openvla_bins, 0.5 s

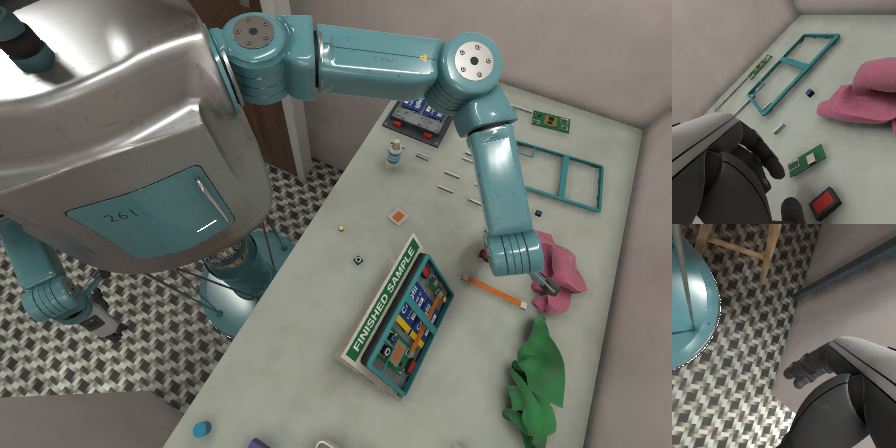R -583 224 828, -44 -4 90, 39 89 23, 96, tips 15 -12 123, 21 106 124, 4 106 125. L 337 47 695, 3 41 91, -49 80 -35, 12, tips 17 -28 106, 17 -66 108, 6 -44 74. Base. Camera 1544, -2 -44 -90

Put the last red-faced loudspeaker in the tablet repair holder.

128 128 128 128 128 128 255 128 128 128 128 128 128 128 128 128 132 139 146 128 128 128 32 128 128 128 128 128 128 128 128 128 128 128 128
